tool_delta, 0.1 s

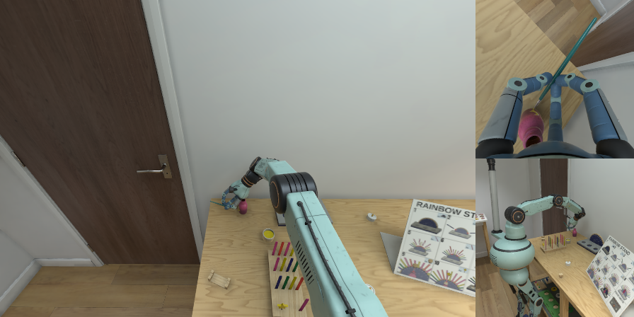R -55 704 619, -61 77 -19, -30 0 96, 4, tips 0 -12 147, 7 6 145, -6 6 145. Base. Head -15 35. Camera 787, 0 57 82, 100 0 0

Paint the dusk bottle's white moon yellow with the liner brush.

R499501496500500500496t500508496i495495496m506495496 B500500500
